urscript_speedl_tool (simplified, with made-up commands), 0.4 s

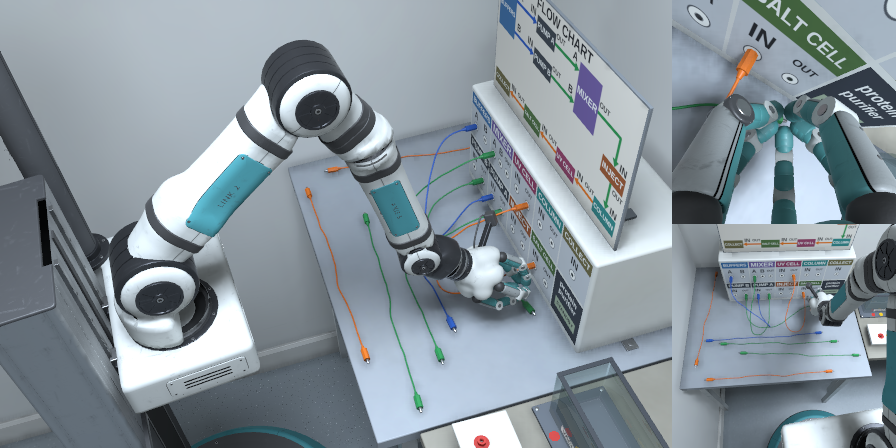R 228 1099 863, 74 65 15, 1 21 -98, 12, tips 0 -14 147, 13 -4 146, 8 11 146, -8 11 147, -13 -4 146. Camera 1170, -7 72 69, 99 10 0

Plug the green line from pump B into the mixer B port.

speedl(in_tool([0.007, 0.013, 0.100, 0.10, -0.02, 0.00]), a=5)
rq_move(235)
set_thumb([0.000, 0.000, 0.000])
set_index([0.000, 0.000, 0.000])
set_middle([0.000, 0.000, 0.000])
set_ring([0.000, 0.000, 0.000])
set_little([0.000, 0.000, 0.000])
